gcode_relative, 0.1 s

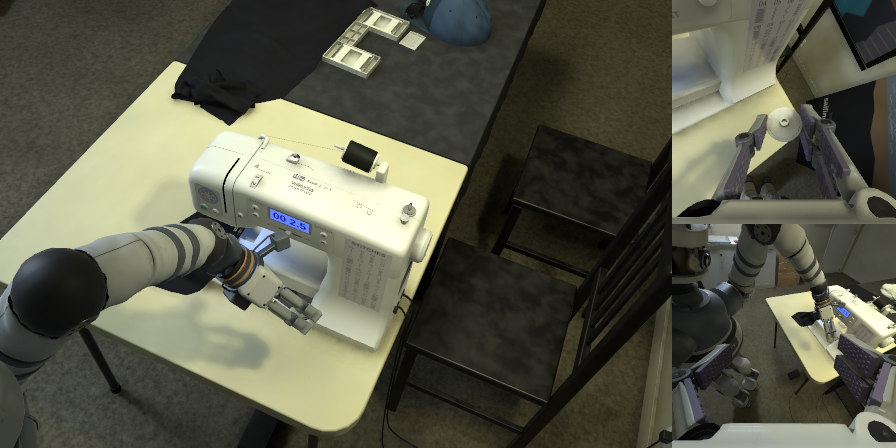R 315 -102 496, -26 83 -49, 93 35 10, 120. L 453 241 219, 56 -23 -80, 19 -90 40, 41. Camera 274 -236 1145, 26 54 -80, 93 -36 6

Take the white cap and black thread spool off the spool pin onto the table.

T1 G91 G1 X0.0 Y-0.1 Z0.0
T2 G91 G1 X-1.3 Y-1.5 Z-18.3 A3.5 B0.9 C-5.0 S35.1
